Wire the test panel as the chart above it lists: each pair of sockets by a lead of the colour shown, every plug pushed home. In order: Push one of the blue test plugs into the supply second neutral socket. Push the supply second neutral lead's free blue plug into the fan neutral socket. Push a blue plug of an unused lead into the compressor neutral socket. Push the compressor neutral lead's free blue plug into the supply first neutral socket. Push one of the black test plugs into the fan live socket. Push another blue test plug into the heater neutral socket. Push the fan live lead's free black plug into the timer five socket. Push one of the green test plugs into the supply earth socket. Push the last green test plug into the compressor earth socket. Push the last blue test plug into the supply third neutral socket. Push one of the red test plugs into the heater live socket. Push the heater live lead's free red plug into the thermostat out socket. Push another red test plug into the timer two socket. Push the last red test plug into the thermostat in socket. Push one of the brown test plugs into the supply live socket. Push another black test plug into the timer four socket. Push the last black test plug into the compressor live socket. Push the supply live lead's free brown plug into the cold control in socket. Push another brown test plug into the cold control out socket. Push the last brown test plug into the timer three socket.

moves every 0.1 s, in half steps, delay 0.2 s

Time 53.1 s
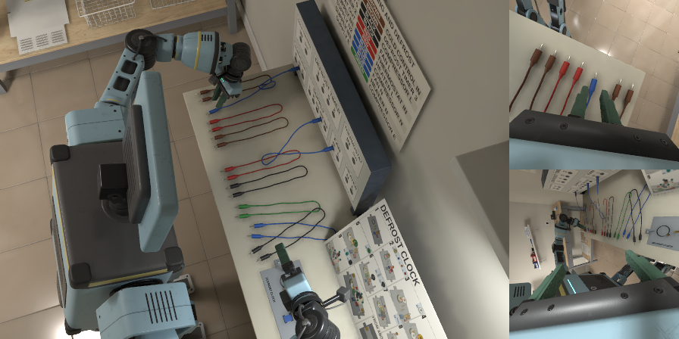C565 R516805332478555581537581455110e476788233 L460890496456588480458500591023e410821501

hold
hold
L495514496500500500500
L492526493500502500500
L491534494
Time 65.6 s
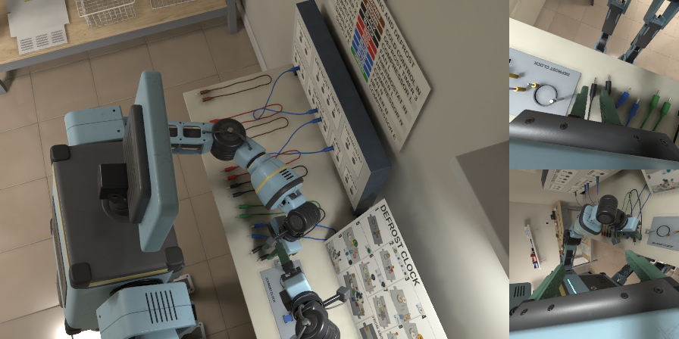C565 R516805332478555581537581455110e476788233 L503890363454586480460500592023e476831429

L497538502500502500500
L496540501
L497532500
L498522501
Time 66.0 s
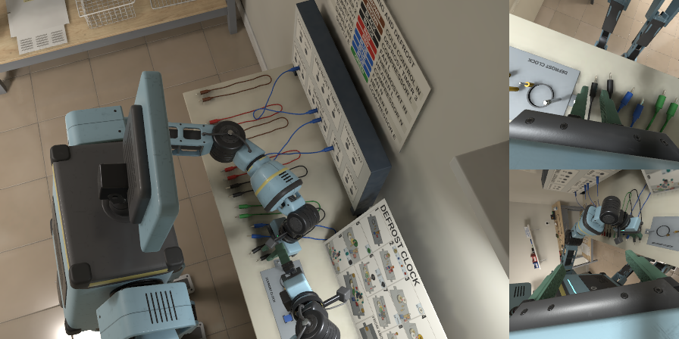C565 R516806332478555581537581455110e476788233 L503896363454586480460500592023e475835427

L500512500
hold
hold
hold
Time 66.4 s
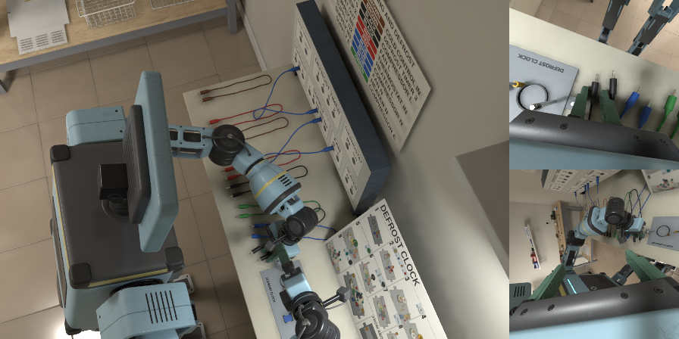C565 R516805332478555581537581455110e476788233 L503900363454586480460500592023e475836427

L500504500500500500477
L500502500
hold
hold
hold
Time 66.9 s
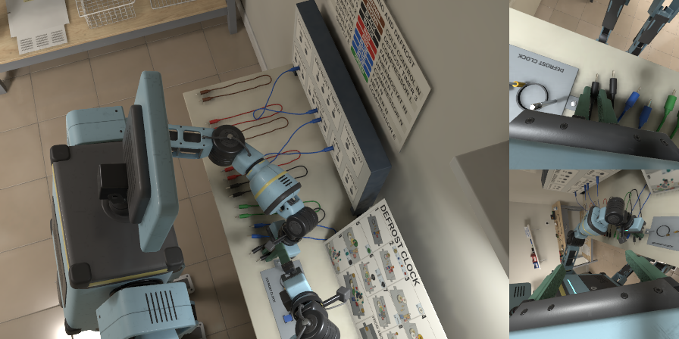C565 R516806332478555581537581455110e476788233 L503900363454586480461500592012e475836427

hold
hold
L500492500
L500480503500498500500
L504462512500488500500
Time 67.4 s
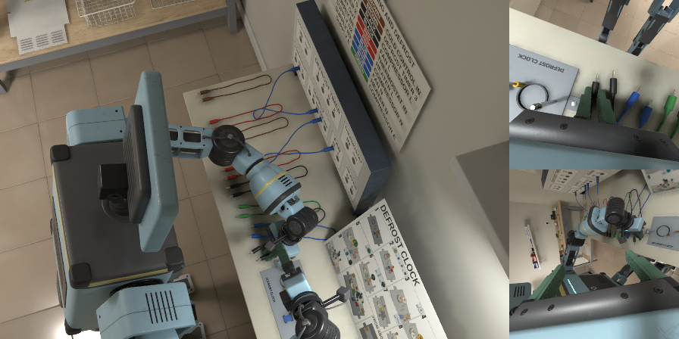C565 R516806332478555581537581455110e476788233 L503899363454586480461500592012e475836427

L511450524500474500500e501472554
L520446543500454500500e492470583
L526446558498438501500e480476603
L530448567498428501500e470480610
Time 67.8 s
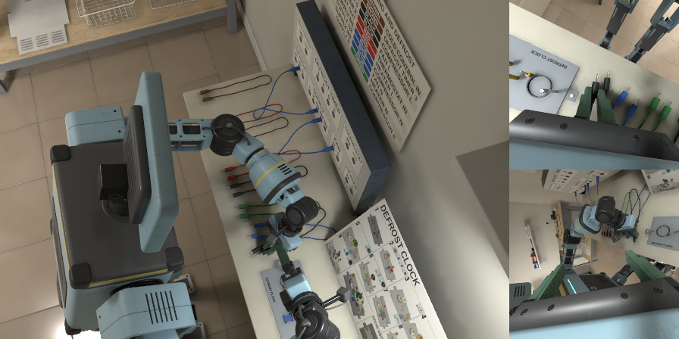C565 R516805332478555581537581455110e476788232 L505890368459587472443500582012e474831439

L531450572498426501500e462478606
L530450570498426501500e458476597
L532450569500424500500e454472589
L531462564500424503500e456476575
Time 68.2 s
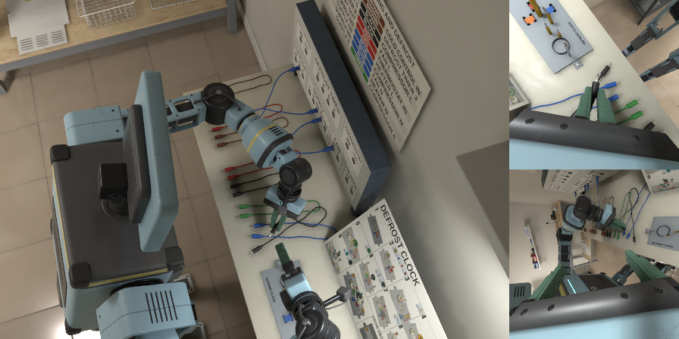C565 R516805332478555581537581455110e476787232 L511878384481586453408501539012e466826462

L530470557498424501500e456476565
L530480547500424500500
L530490543500426500500
L530494540498424501500
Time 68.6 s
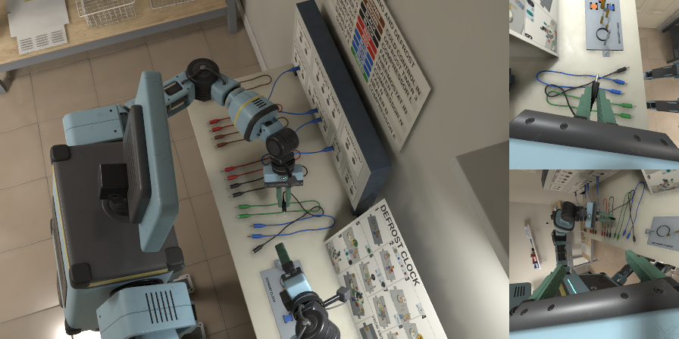C565 R516805332478555581537581455110e476788233 L518871397510586450402500481012e456821476

L528494541498424501500
L532494543500424500500e488478514
L538494547500424500500e498480504
L547494550498424501500e506488495
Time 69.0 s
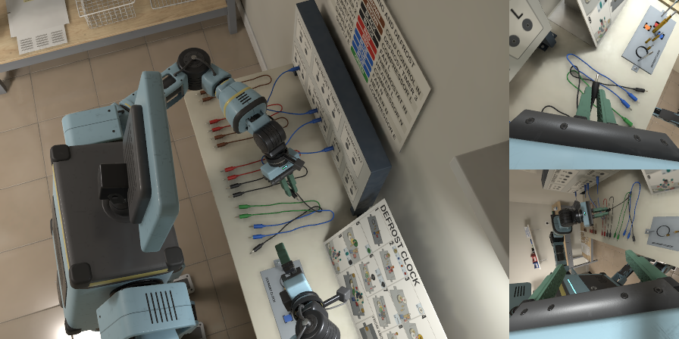C565 R516805332478555581537581455110e476788233 L524870406536586463428500431012e452817481

L552494553498424501500
L556494555500422500500
L556494555500424500500
L554498552499430498500
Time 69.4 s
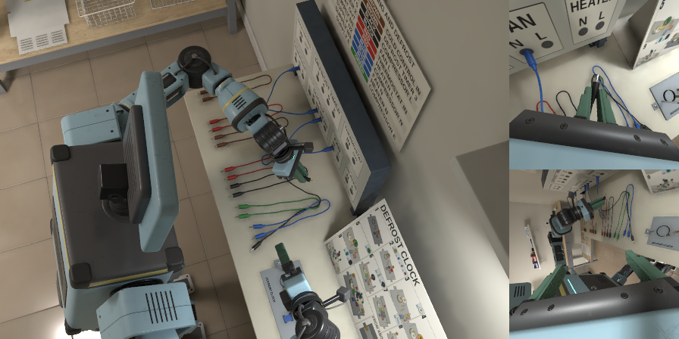C565 R516805332478555581537581455110e476788233 L535868418550586489478500402012e454815479

L546504545499438498500e529498466
L537516532500456500500
L529522518500476500500
L517524510
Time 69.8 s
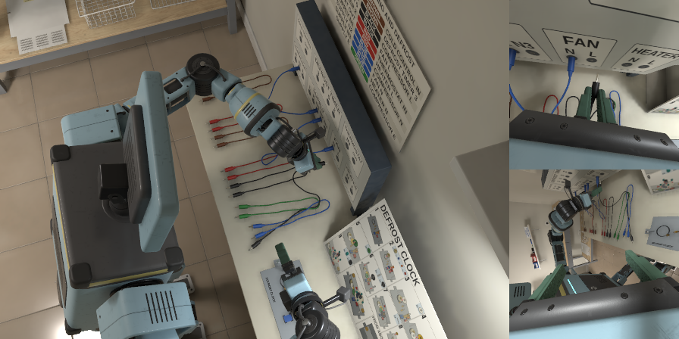C565 R516805332478555581537581455110e476788233 L546870428550586513525500403012e461815472

L509518506500498500500
hold
L502502499
hold
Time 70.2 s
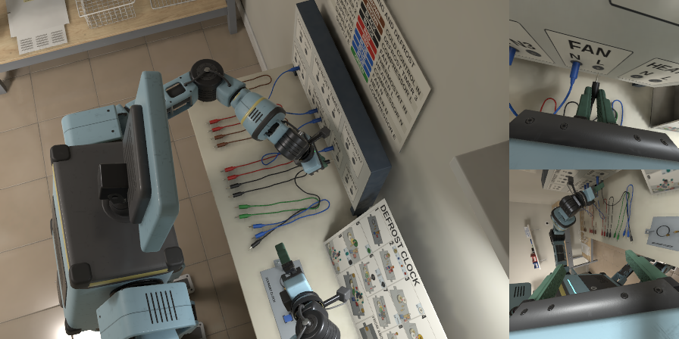C565 R516806332478555581537581455110e476788233 L548873430550586514527500404012e462818470

hold
hold
hold
hold
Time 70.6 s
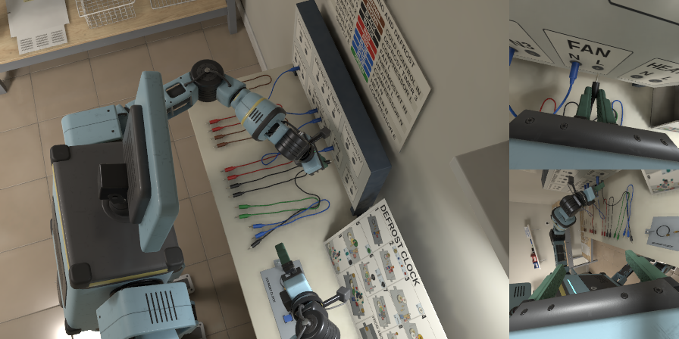C565 R516806332478555581537581455110e476788233 L548873429550586514527500404012e462818470

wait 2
L501500502
L504498505
L505498506
L506500505
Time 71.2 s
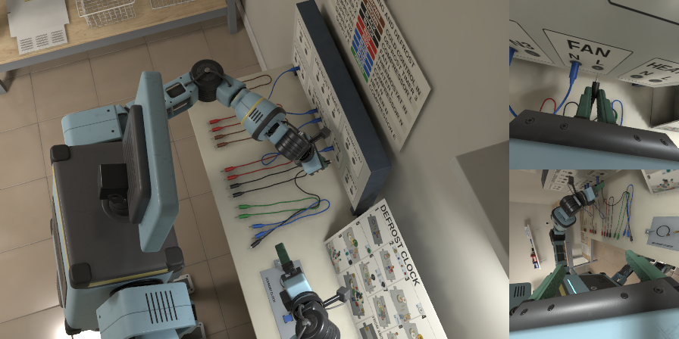C565 R516806332478555581537581455110e476788233 L549873430550586514527500404012e462818470

L508500501
L510500500
L510500503
L511500504
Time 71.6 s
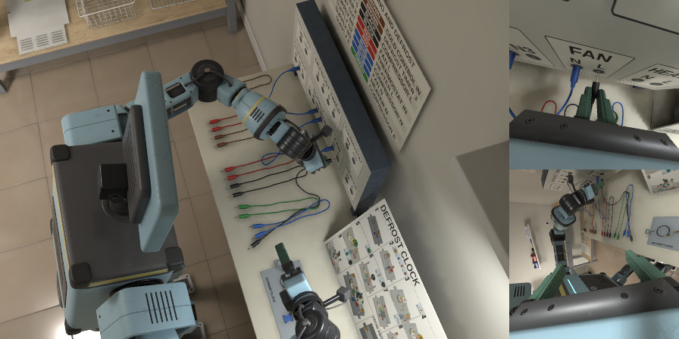C565 R516806332478555581537581455110e476788233 L550873430550586514527500404012e463818469

L511500504
L511500502
L512500503
L514500502
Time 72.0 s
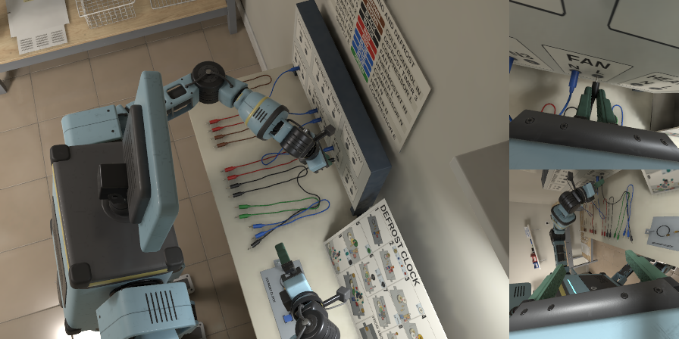C565 R516805332478555581537581455110e476788233 L552873431550586514527500404012e463818468

L514500502
L515500504
L518500504
L521500504
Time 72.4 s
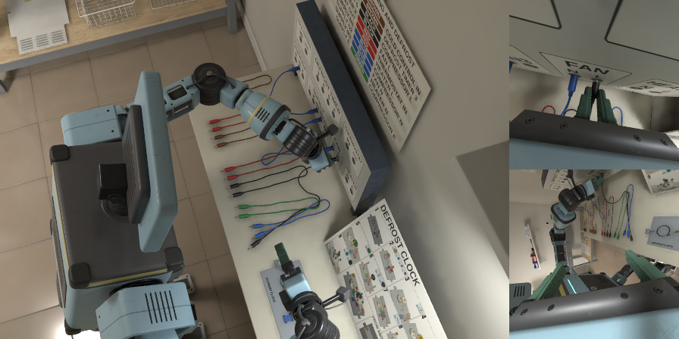C565 R516805332478555581537581455110e476788233 L554873432549586514527500404012e464818467

L521500504
L525502506
hold
L506502501500500497500
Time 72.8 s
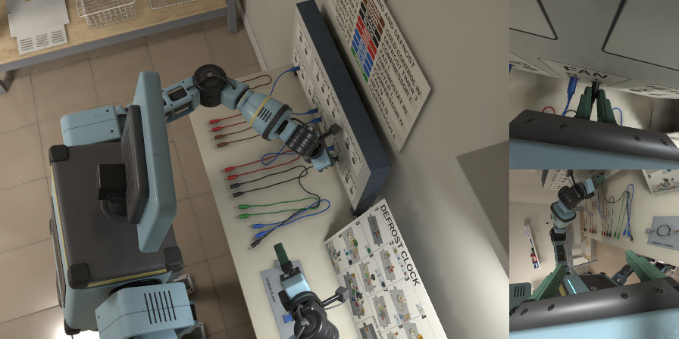C565 R515805332478555581537581455110e476788233 L555873432548587514527500404012e465818465

hold
hold
hold
hold
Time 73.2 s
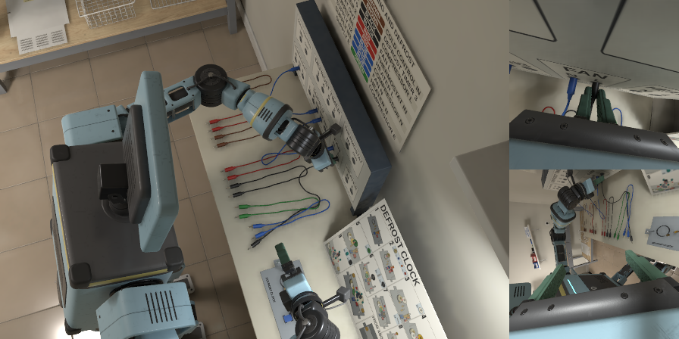C565 R516805332478555581537581455110e476788233 L555873432548587514528500404012e465818466

hold
L503502500500500500500
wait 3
L500500500
hold
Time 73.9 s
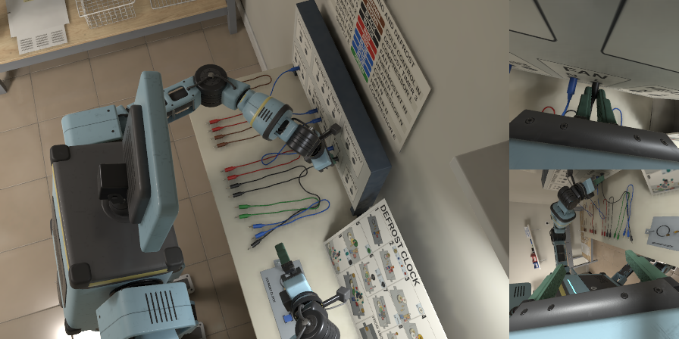C565 R516805332478555581537581455110e476788233 L555873432548587514528500404012e465818466

hold
hold
L500500500500500500511
hold
hold
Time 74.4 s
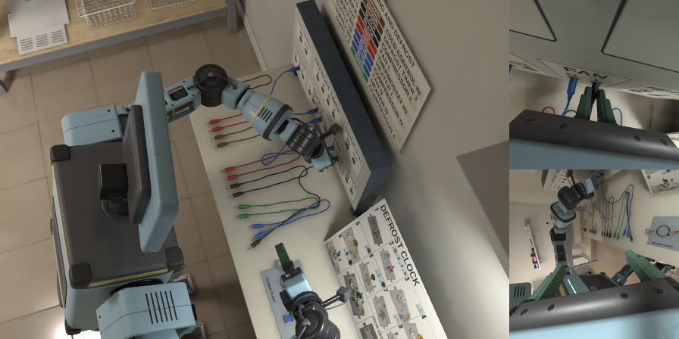C565 R516805332478555581537581455110e476788233 L555873432548587514528500404013e465818466

hold
hold
L494496499500500497500
L486488495501502494500
L470480490500506497500
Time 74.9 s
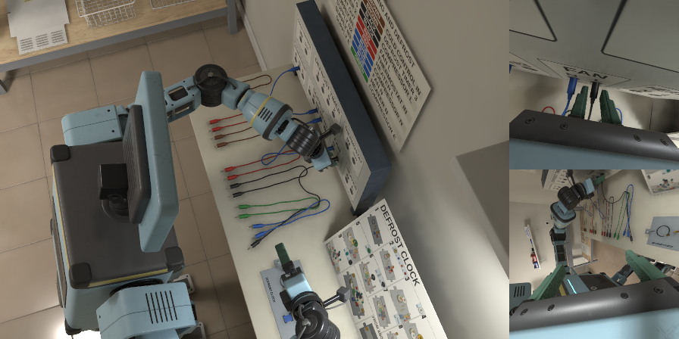C565 R516806332478555581537581455110e476788233 L555873432548587514528500404023e464818467

L457478482500512500500
L455486474500530500500
L456500465500550500500
L459512458500564500500e471502534
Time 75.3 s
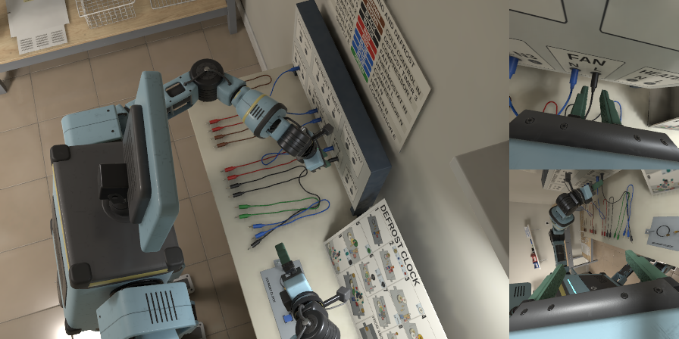C565 R516805332478555581537581455110e476788233 L547869428551586510520500402023e460817473

L462518456500572500500e474502529
L462520456500576500500
L459522456500576500500
L458520454500576500500
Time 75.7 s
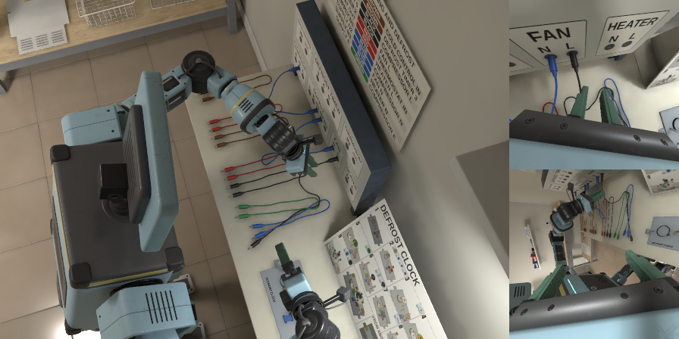C565 R516806332478555581537581455110e476788233 L538872419549586485470500404023e454818479

L458520454501576502500
L458520457501576502500
L458522457500578500500e509518486
L458520457502578499500e516518478
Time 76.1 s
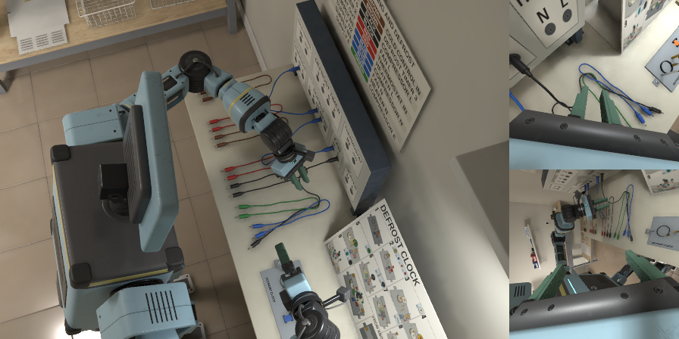C565 R516805332478555581537581455110e476788233 L529876409532586461423500436023e453822479

L456520458502576499500e521520472
L454522459500576500500e525520466
L456520461500576500500e528518461
L456520461502576499500e532516453
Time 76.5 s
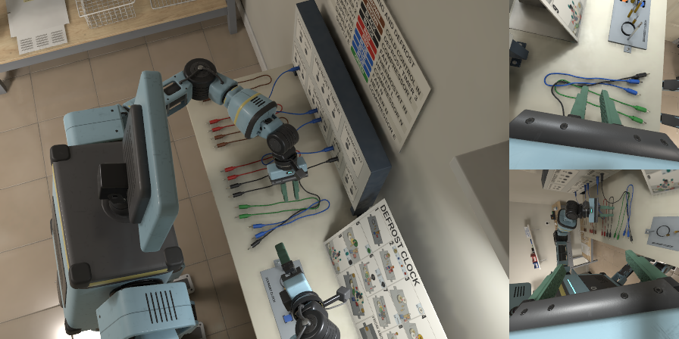C565 R516806332478555581537581455110e476788233 L520881400505586449401500489023e458827474

L456522461502576499500e533514448
L457520462500576500500e534510442
L455522464500576500500e532508439
L459520466502572499500e529506438
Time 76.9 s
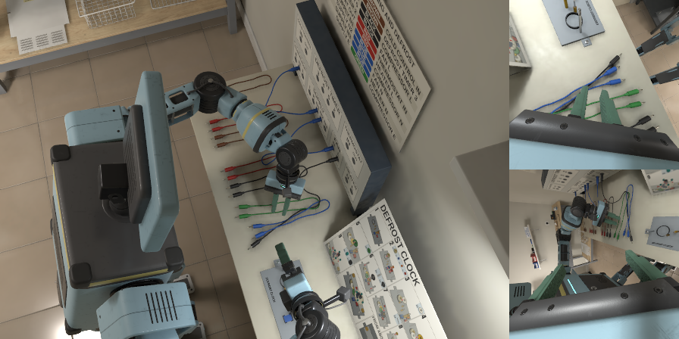C565 R516805332478555581537581455110e476788233 L510885391476586455411500546023e465830462

L463518468502568499500e527504440
L471514474500552500500e520504453
L482508486500534500500
L491504494499516498500
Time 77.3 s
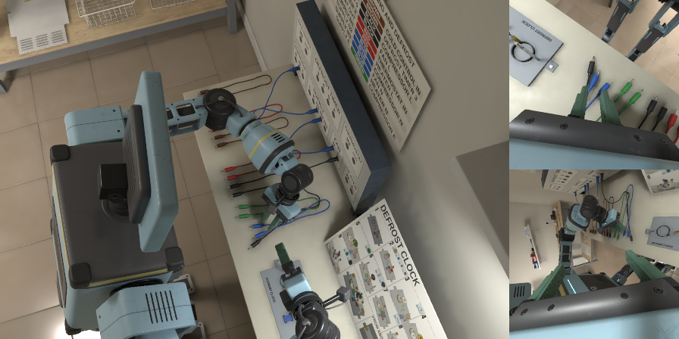C565 R516806332478555581537581455110e476788233 L501890383456586475450499586023e471831450

hold
L500500500500500500500
hold
hold
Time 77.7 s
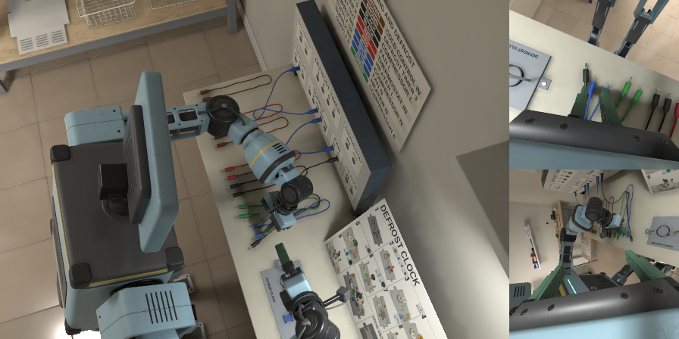C565 R516805332478555581537581455110e476788233 L500890382455586478456500590023e471831448

hold
hold
L485512496504502495497
L468522491506504488500
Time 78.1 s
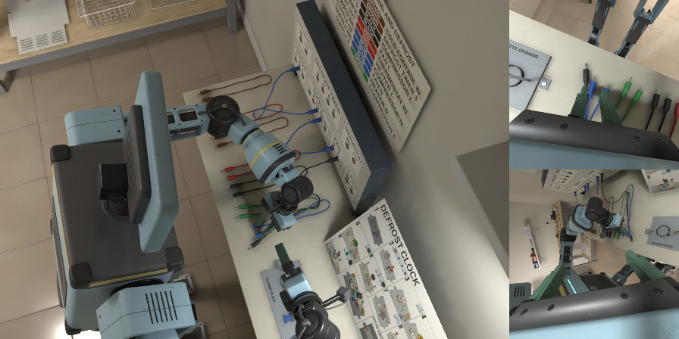C565 R516806332478555581537581455110e476788233 L500890382454586478456500590023e472831448

L459526488505506486500
L459528488505506486500
L468530491504504492500
L482528493
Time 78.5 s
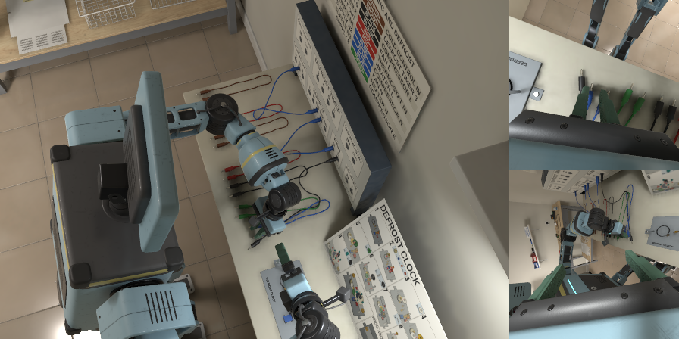C565 R516805332478555581537581455110e476788233 L492895380462591484460500592020e470833451

L498518487e503502488
L504508482
L504502489
L504502502
